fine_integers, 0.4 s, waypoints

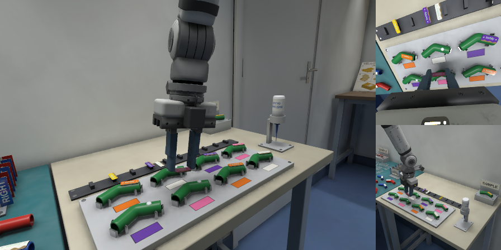R 458 112 66, -3 15 -99, 9 -98 -15, 34. Camera 113 238 235, 89 -37 -25, -39 -92 -4
45801,11164,6606,-29902,-1369,286,3365

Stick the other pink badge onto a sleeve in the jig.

44085,8569,4970,-31269,3103,3,3238
